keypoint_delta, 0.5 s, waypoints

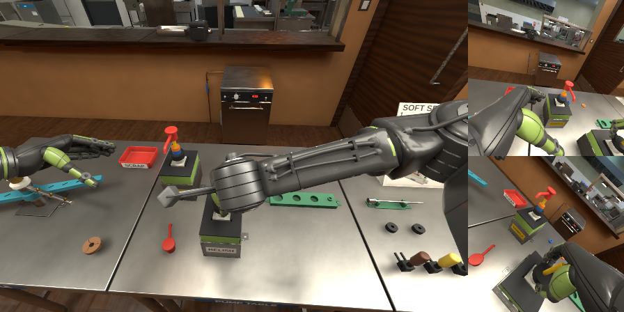R -30 408 274, -1 100 1, -20 -1 98, 38, tips 15 20 124, 24 72 125, 6 73 125, -10 42 56, -22 41 51. L -303 320 321, 76 64 11, 15 0 -99, 96, tips 15 12 123, 21 -106 124, 4 -106 125, -13 -107 122, -28 -104 102. Base. Head 11 43. Camera 1436, 0 68 73, 100 0 0

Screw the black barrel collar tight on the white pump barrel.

R499500499464500524539500479t503518496i499492498m500492497r499502499l500500500 L499500500 B500500500
